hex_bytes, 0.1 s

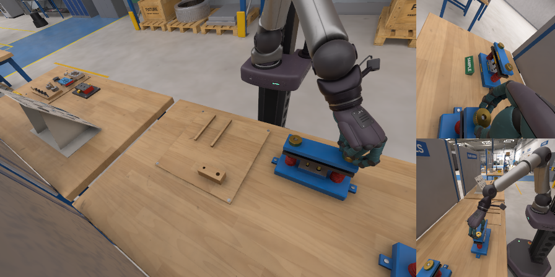R 286 437 291, 0 100 0, 44 0 -90, 27, tips 15 25 124, 24 66 125, 6 67 125, -10 43 56, -22 42 51. Base. Camera 575, -13 73 67, 99 17 0

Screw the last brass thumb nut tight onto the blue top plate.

80080080080F80399FDF2800800800800800800800800800800800800800800800800800800
